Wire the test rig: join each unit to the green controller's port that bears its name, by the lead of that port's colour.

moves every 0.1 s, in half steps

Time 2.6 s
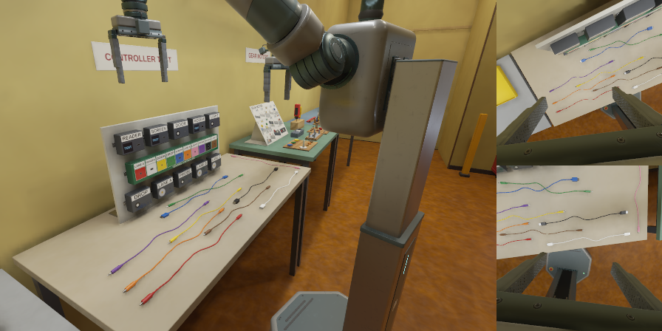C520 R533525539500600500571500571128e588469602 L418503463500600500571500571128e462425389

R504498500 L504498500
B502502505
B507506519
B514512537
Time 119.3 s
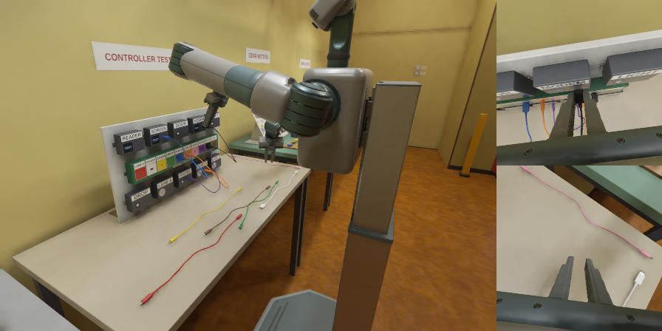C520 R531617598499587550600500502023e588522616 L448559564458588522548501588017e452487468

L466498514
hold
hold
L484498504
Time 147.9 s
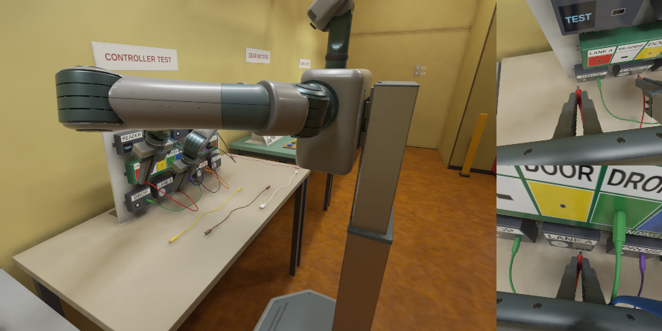C520 R420618507456587524548500588010e493521552 L406587460456587524548500588010e435506362

R493496508
R492498507
R492498507
R489498508
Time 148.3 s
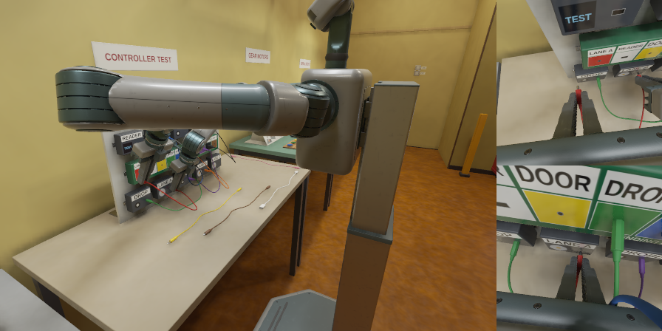C520 R418618508456587524548500588010e493521552 L406587460456587524548500588010e435506362

R483498511
R478498514
R475498516
R471498518
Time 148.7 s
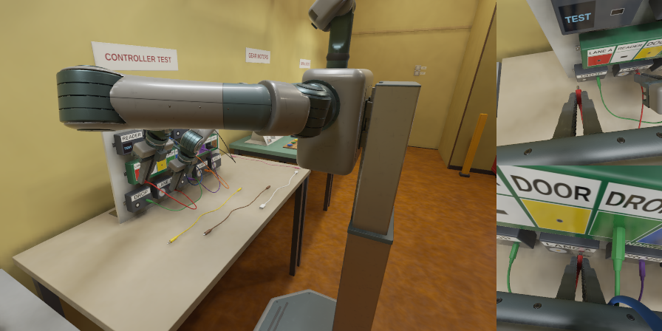C520 R417618508458588523548500588010e493521552 L407587460456587524548500588010e435506362

R469498519
hold
hold
R488498511
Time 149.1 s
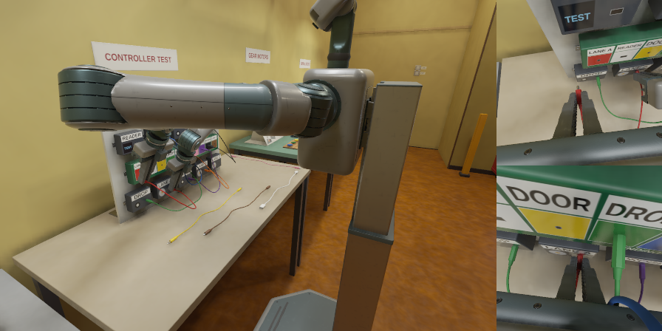C520 R416618509459588523548500588010e493522551 L407587460456587524548500588010e435506363

R497496506
R504496503
R509496500
hold
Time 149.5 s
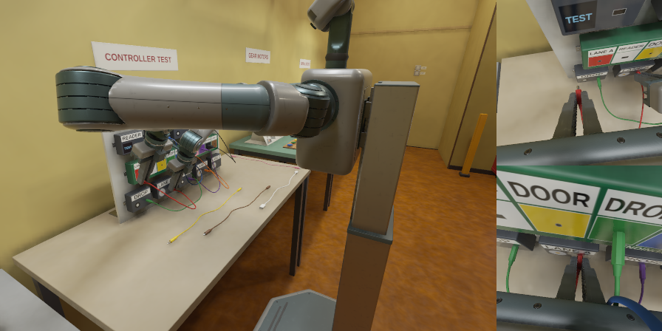C520 R416618509457587524548500588010e493521552 L406588460456587524548500588010e435506363

hold
hold
hold
hold
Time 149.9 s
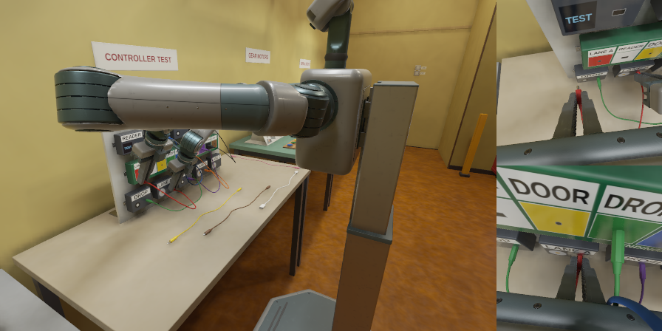C520 R416618509456586524548500588010e493521552 L406588460456587524548500588010e435506362

hold
R504496500500500500500
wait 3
R504496500500500500514
hold
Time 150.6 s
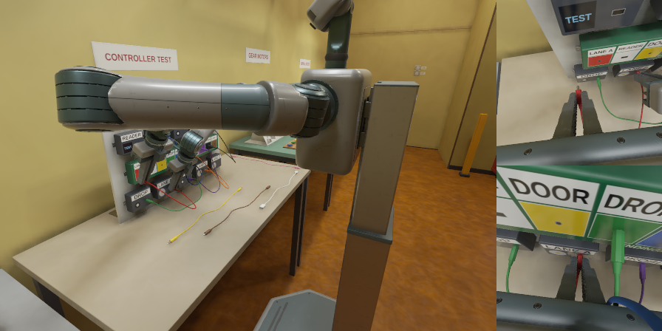C520 R416618509456586524548500588010e493521552 L406587460456587524548500588010e435506362

hold
hold
R504496500 L503496501
R511488494 L503488501
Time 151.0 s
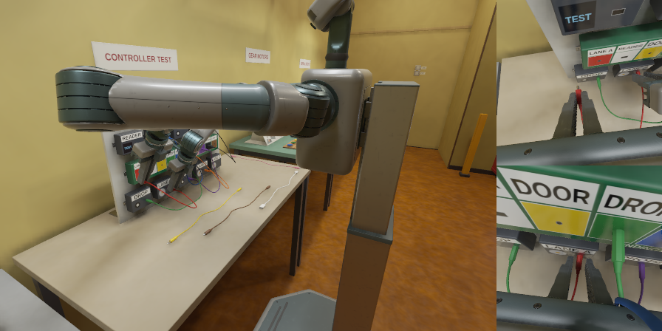C520 R416618509456586524548500588024e493521552 L406587460456587524548500588010e435506362

R516472487 L500478500
R523450476 L497464499
R529430466 L495454498
R534416458 L491448496
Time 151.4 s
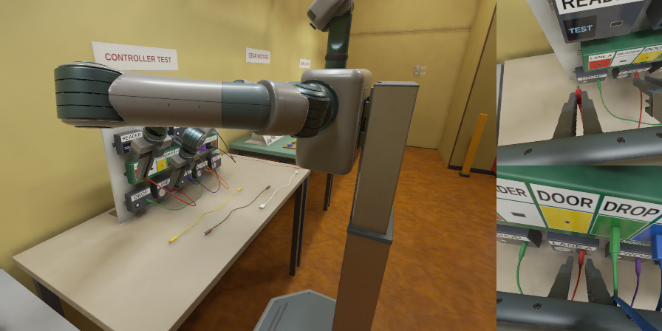C520 R419611505456586524548500588024e493516552 L405583460456587524548500588010e436504361

R537406455 L486446496
R538404452 L484448495
R538402452 L483452498
R539402451499502498500 L487458500
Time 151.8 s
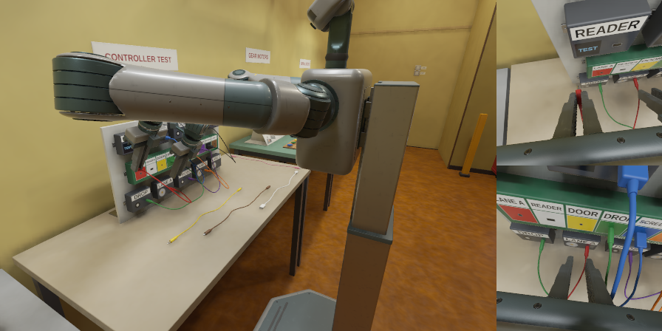C520 R425596497455586524548500588024e493505550 L402574459456587524548500588010e437500360

R548406451499506498500 L492462507
R568418449500516500500 L499468514
R589438451500526500500 L504476520
R616468457502540499500 L511488528e489486531
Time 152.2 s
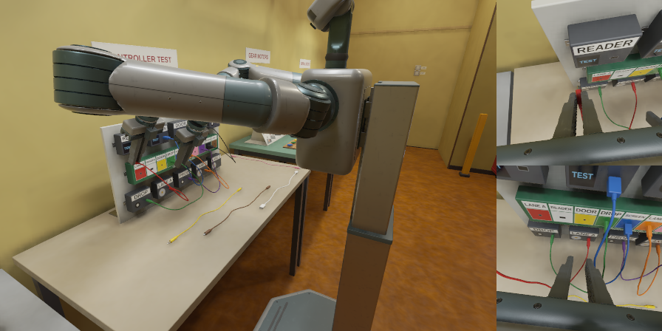C520 R435581488458587527554501584024e493496545 L401569461456587524548500588010e437498361

R631496474502550499503 L516502534
R640524498502558499500 L522516540
R637544530500564500500 L523528542
R628562560499566498500 L523538542
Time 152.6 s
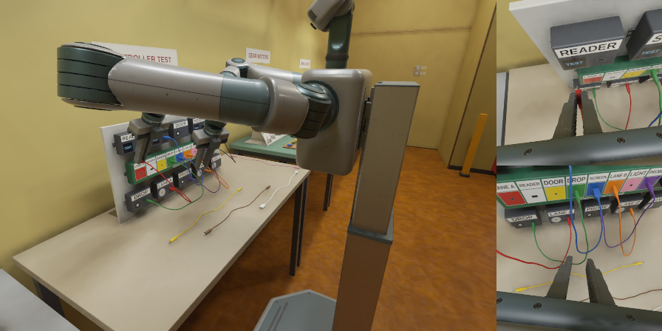C520 R454582485466586537574500567027e490496539 L403570466456587524548500588010e435497368

R614572584499568498500 L519546540
R599578601501566497500e510558556 L515548535
R587580610501566497500 L510548531
R576582614502564499500 L505544522503500501500
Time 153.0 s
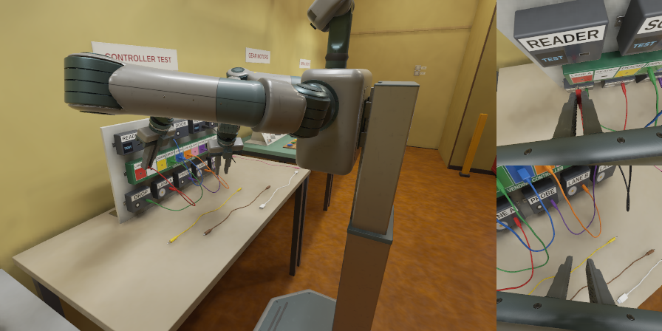C520 R474596501485587547596500529027e492506547 L406579473456587524548500588010e432501375

R569582617502562499500 L501538518
R562584617502562499500 L498532513
R554584616500562500500 L495524512
R548584613500560500500 L494518510
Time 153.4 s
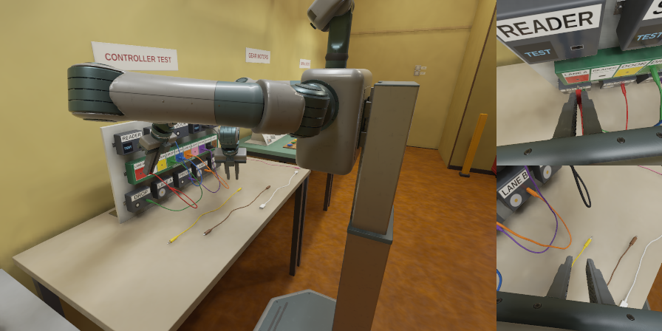C520 R484611521504587550600500493027e498517563 L405586475456586525548500588010e430504377

R538576602500552500500 L493512508
R528558580500540500500 L496506505
R518538554500528500500 L498504501
R511520528
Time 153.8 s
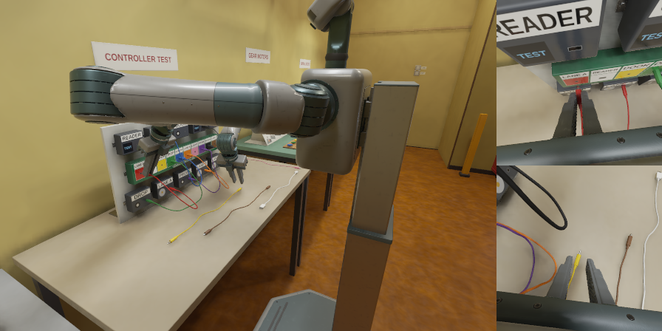C520 R490622536517587547594499467027e506525574 L404588477456586525548500588010e430506378

hold
hold
hold
hold
L499498503498500501500
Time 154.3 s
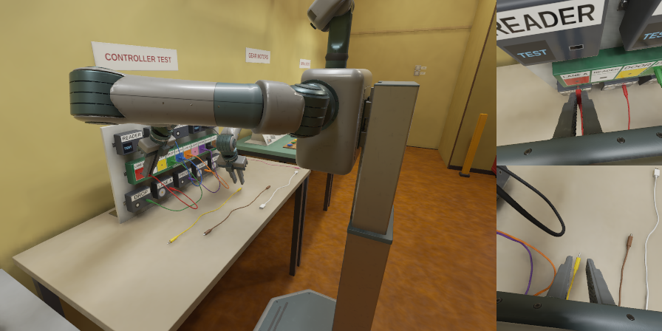C520 R490623537518587546593499464027e507525575 L404588476456586525548500588010e430506378

L497498504
L494498506
L492496507
L492496507
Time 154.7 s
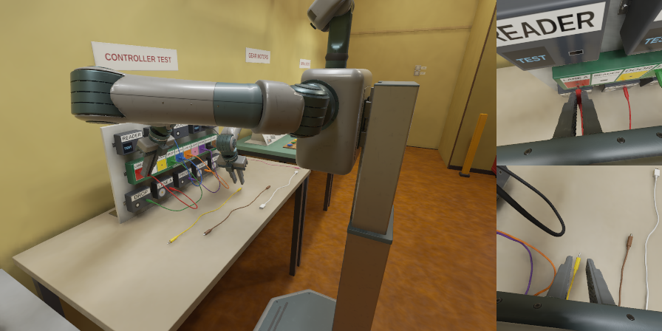C520 R490623537518587546593499464027e507525575 L402588477456586524548500588010e430506379

L490496508e498494513
L489498508
L483498511
L478498514
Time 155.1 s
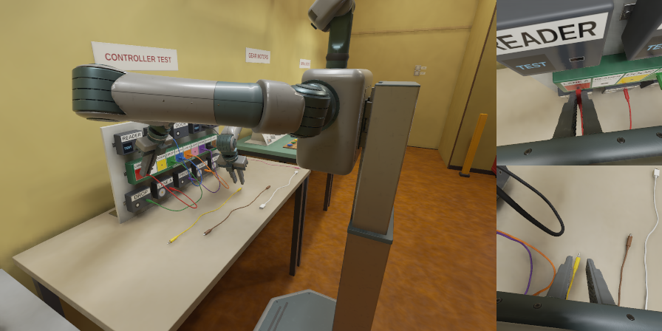C520 R490623537518587547593500464027e507526575 L401588478457587524548500588010e429505381

L473498517
L469498519
L468496520
hold
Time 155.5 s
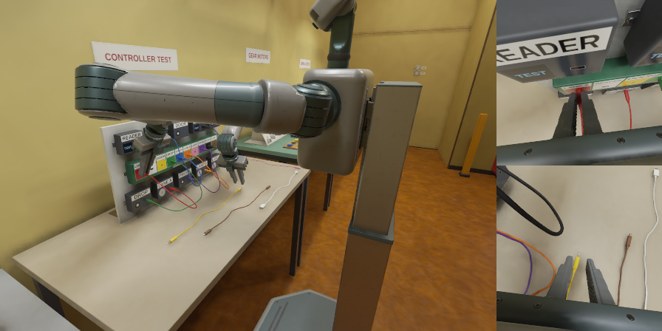C520 R490623537518587547593500464027e507526575 L400588479459588522548500588010e429505383

L475496513
L484496509504500507500
L495496503
L503496501
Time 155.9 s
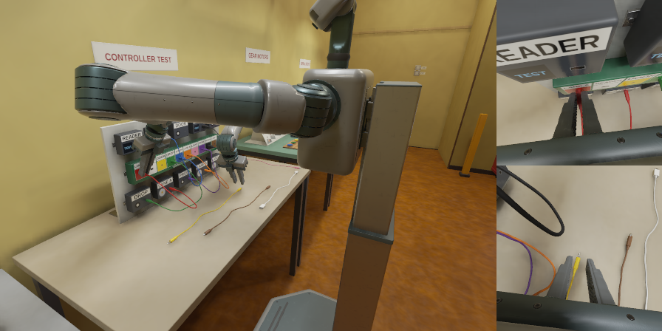C520 R490623537518587546593499464027e507526575 L400588479458588523548501588010e429505383

L506496499
hold
L507496501
hold
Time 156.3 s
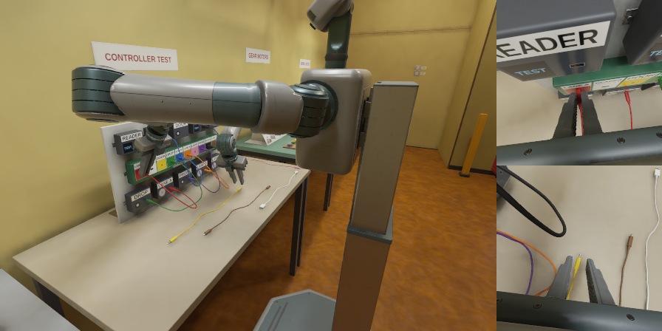C520 R490623537518587546593499464027e507526575 L400588479456587523548501588010e429505381

hold
L507496501500500500514
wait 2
L506496499
hold
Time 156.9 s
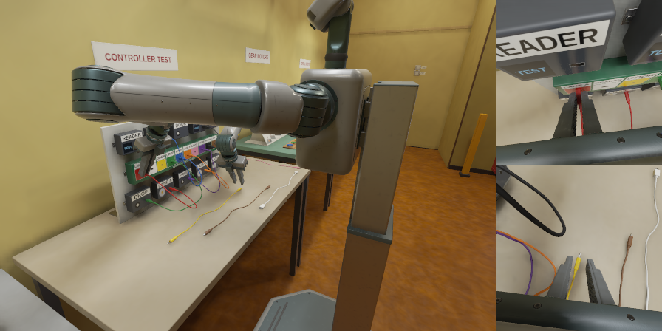C520 R490623537518587546593499464027e507525575 L400588479456587524548501588010e429505381

hold
hold
hold
L503498501
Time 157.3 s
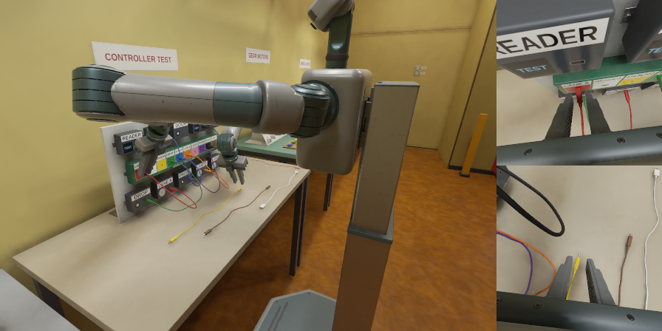C520 R490623537518587547593500464027e507525575 L400588478456587524548501588024e429505381

L508492498
L517482493
L531464485500498500500
L546452475500492500500
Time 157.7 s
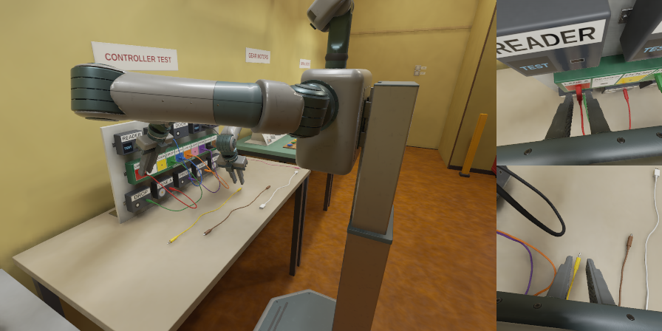C520 R490623537518587546593499464027e507525575 L402586477456587524548500588024e430504380

L555454463500480500500
L563466452500466500500e504480498
L565494444500452500500e498492513
L564524438500442500500e492510527
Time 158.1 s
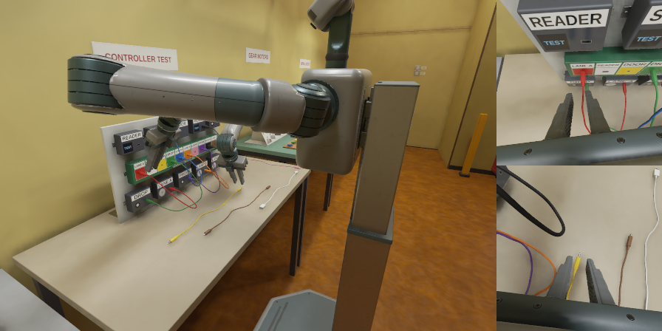C520 R490623537518587547593500464027e507525575 L412580470453587516532500595024e431500378

L560548435500436500500e488526536
L558560434500432500500
L554566436498430501500
L553568439498430501500
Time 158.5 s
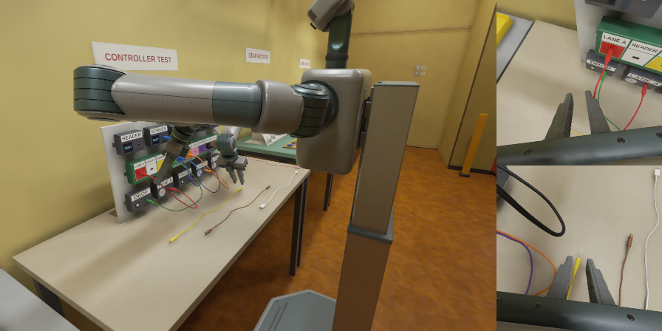C520 R490623537518587546593499464027e507526575 L421589459450587498494500600024e429506384

L552570442500432500500
L552570444500432500500
L551574447500432500500
L551576447500432500500
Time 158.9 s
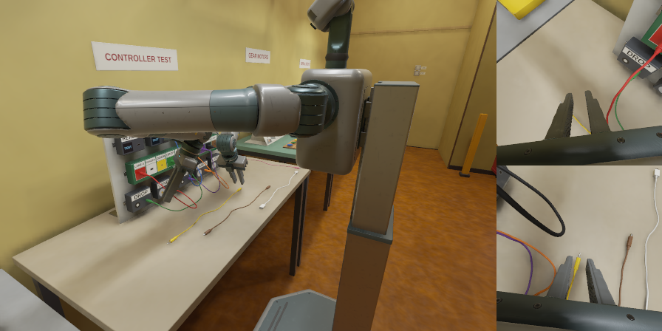C520 R490623537518587546593499464027e507525575 L428600450454587480460500592024e427517390

L547580449500432500500e501568522
L545582453500432500500
L532578462500436500500
L517570473500442500500
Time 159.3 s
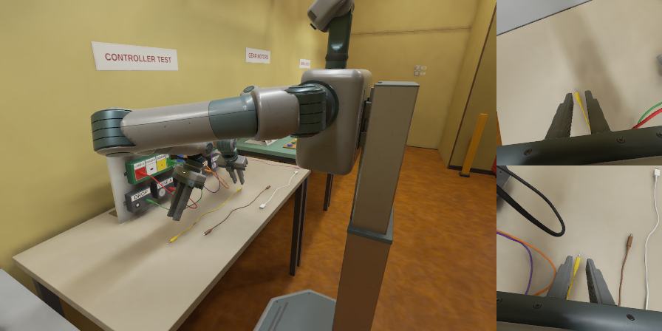C520 R490623537518587546593499464027e507526575 L436616441467587462424500565024e427528393

L502550487500458500500
L494532497500472500500
hold
L496504502
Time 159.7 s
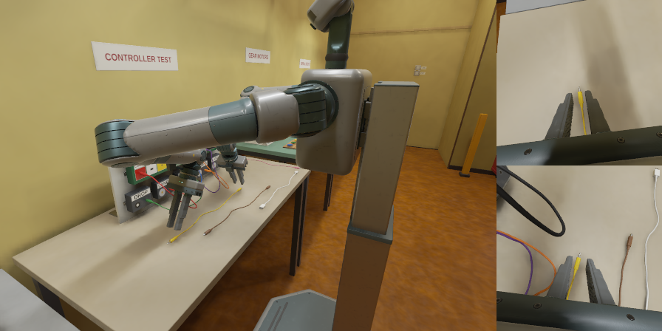C520 R490623537518587546593499464027e507526575 L436623439476587456413500549024e428534393

hold
hold
hold
R502510504500500500494 L502508499500500500494
R501522506 L501520497
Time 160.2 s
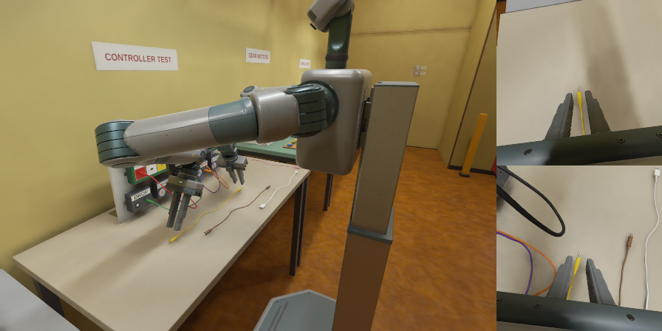C520 R490623537518587546593499464022e507526575 L435623439476587456412500548018e428534393

R499536507501498502500 L500534496
R499542507 L498540496
R497538506 L499536498
R496526505 L497526499
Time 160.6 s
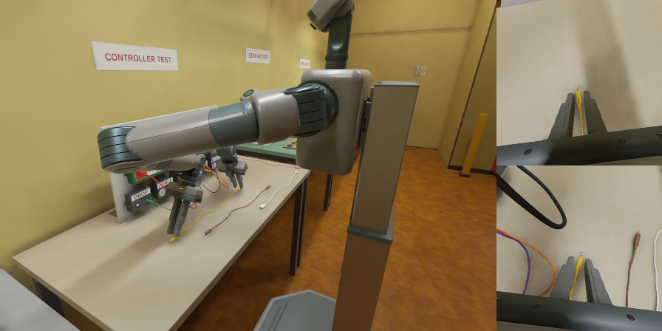C520 R489630539518586547594500465021e507530575 L435630439476587456412500548018e429537394

R493514504 L495514503
R491506505 L494506506
R489502506 L492500507
R489500506 L492498507
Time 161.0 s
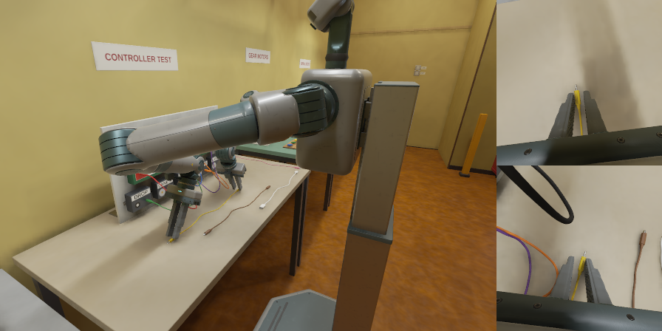C520 R488632539517587547594500465021e507531574 L433632439476587456412500548018e429538394

R489502506 L492500507
R493502504 L496502505
R496504502 L497504504
R500504500 L500504500
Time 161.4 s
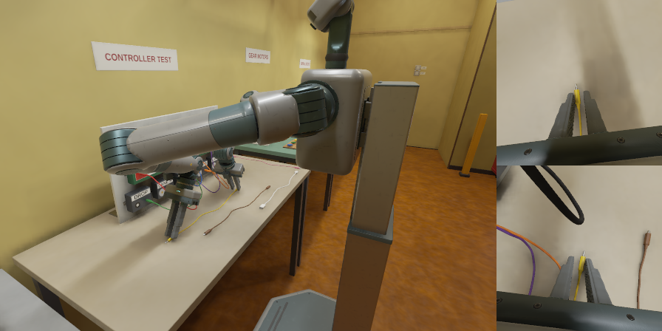C520 R486632540517587547594500465021e507532574 L432632440476587456412500548018e429539395

R501504502
L502500499
hold
hold
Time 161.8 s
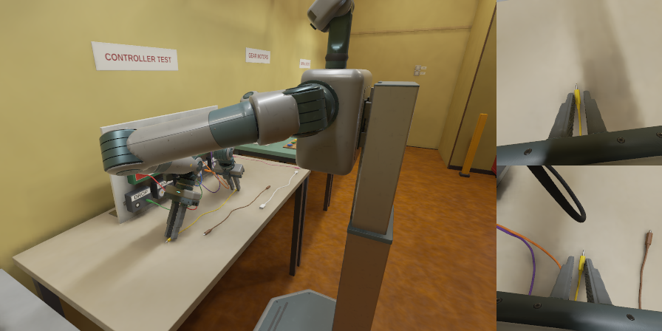C520 R486633540517587547594500465021e507532574 L432633440476587456412500548018e429539395

hold
L503498501498502501482
hold
hold
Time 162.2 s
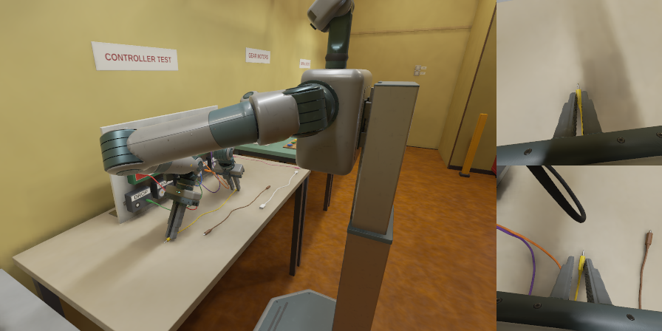C520 R486633540517587547594500465021e507532574 L432633440475586456413500549010e429539395

hold
R502498499500500500479
hold
hold
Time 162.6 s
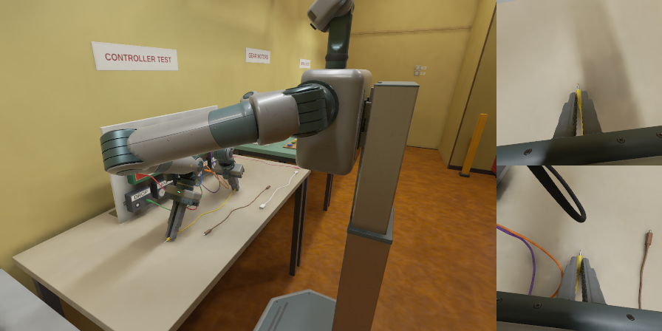C520 R486633540517587547594500465009e507532574 L432633440475586456413500549010e429539395

hold
hold
R504490498 L504490500
R508480493 L509480500
R518466483e494476497 L523466496
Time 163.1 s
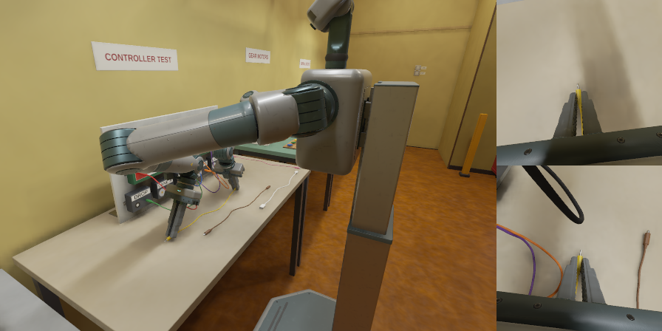C520 R486631539517587547594500465009e507531574 L432631440475586456413500549010e429538395

R530454472 L539454492
R542440464500496500500 L552440487500502500500
R548428462500492500500 L555426488500508500500e491448500
R536414474502482499500 L541412496500522500500e488420511
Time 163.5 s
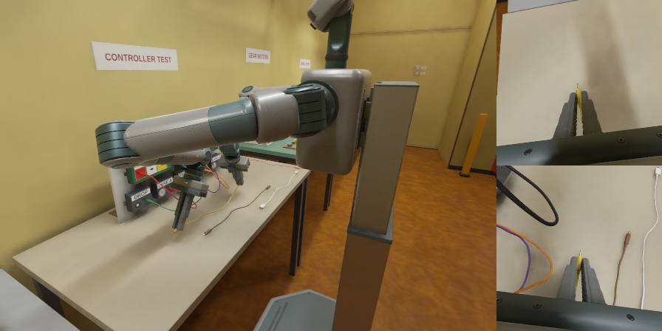C520 R492621533515587548595501468009e506525573 L440621438474587458414499552010e428534394

R520406487501472497500 L521402509500536500500e489410513
R496404500501460497500 L499400528497550499500
R475406509499454498500 L484402545497560499500
R459412513500450500500 L474406560497564499500
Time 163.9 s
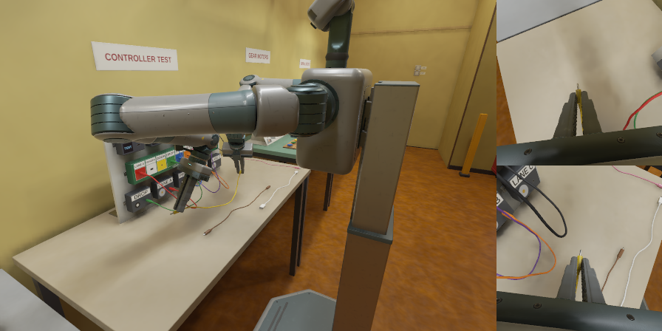C520 R491605533505587550600500491009e506513574 L440605443463587467433500575010e427520396

R451416515500450500500 L472412570498566501500
R447420511500450500500 L472418579500566500500
R446424509500450500500 L474424582500568500500
R442428507500448500500 L476428589500568500500
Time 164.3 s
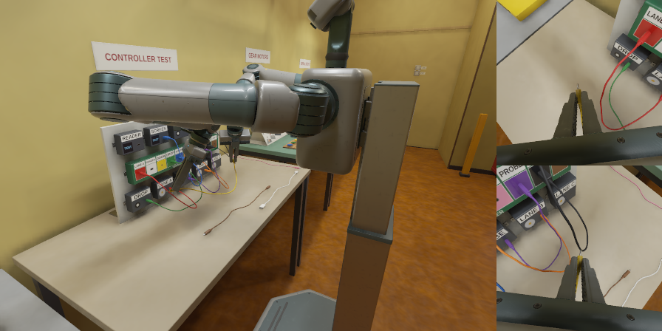C520 R483594535492587549599500517009e509500576 L435593454454587481462501593010e427508398

R439428506500448500500 L477430592501568502500e508440510
R438430504500448500500 L478434597501568502500
R436430503501448502500 L479438598500568500500e506464499
R432428501499448503500 L476446602500568500500e503480494
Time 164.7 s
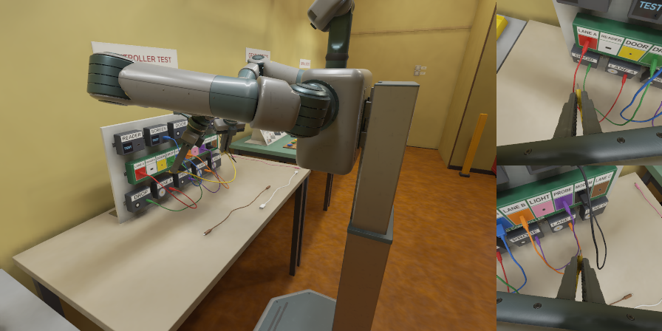C520 R471580536476587544587500550009e514490579 L431581473450587503506501600010e428499399

R429424500501446502500 L472456602500566500500
R428422503500446500500 L467476598501562502500
R427420504500446500500e543458524 L464498593501556502500
R432426505500452500500e540466524 L462524580501542502500
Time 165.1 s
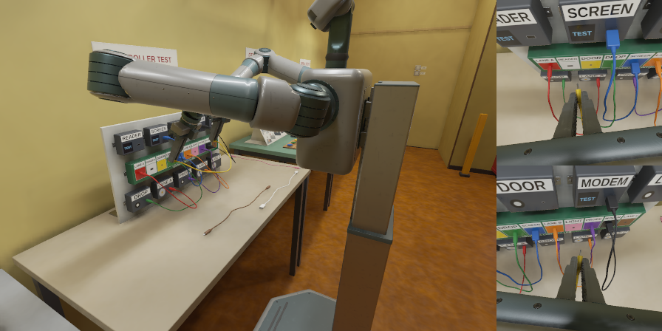C520 R458568536464587534567499574009e521482583 L425577489454587519541501591010e428497399

R440434503499456503500e536472519 L464544568502528499500
R453446501499464503500e527484515 L467552552
R464458501501472502500 L474548539
R475470500500482500500 L484536525501502502500
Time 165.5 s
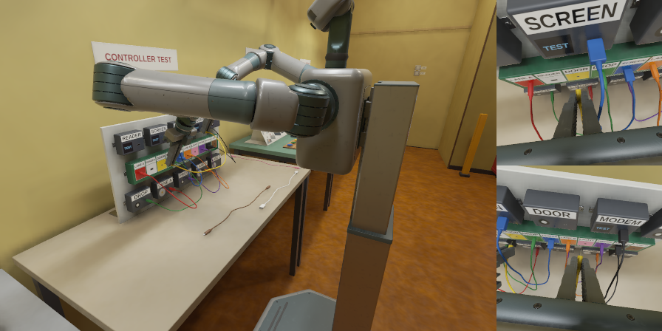C520 R450559537457587526551500586009e526478586 L419586498457587524548500587010e427503403

R486482499500490500500 L492522514
R495490498 L497510506
hold
R502496499500498500500
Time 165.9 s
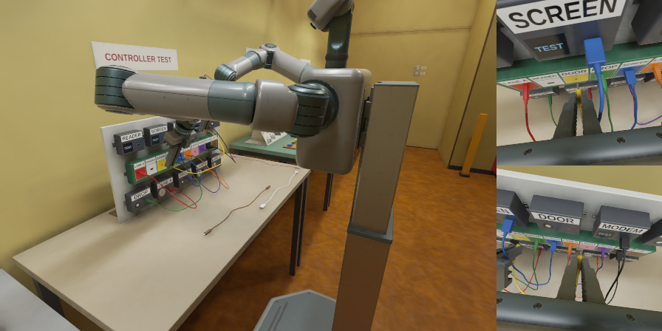C520 R448557537456587524548500588009e527478586 L418588500456586524549501587010e427505405

hold
hold
hold
L500498500
L496498502502498499500
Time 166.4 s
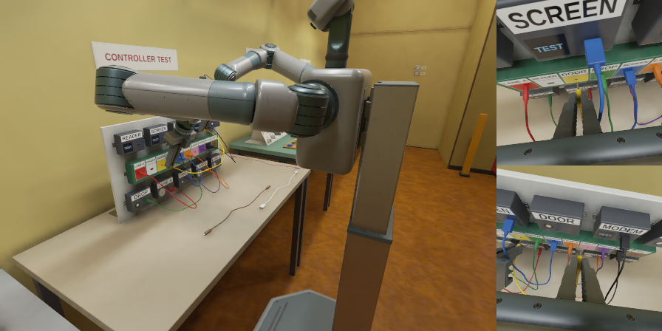C520 R448557537456587524548500588009e527478586 L418588500456586524549501587010e427505405

L493498504
L490498503
L489498504
L488498507
